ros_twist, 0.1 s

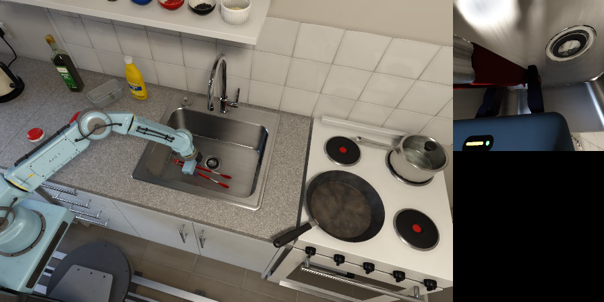R 529 -502 813, -1 -31 -95, 100 -1 -1, 34. Base. Camera -79 -763 1918, 54 12 -83, 23 -97 1

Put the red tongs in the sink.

twist: {linear: {x: 0.007, y: 0.025, z: -0.121}, angular: {x: 0.00, y: 0.00, z: 0.00}}
gripper: {position: 0.033}
cmd_vel: {linear: {x: 0.000, y: 0.000}, angular: {z: 0.00}}
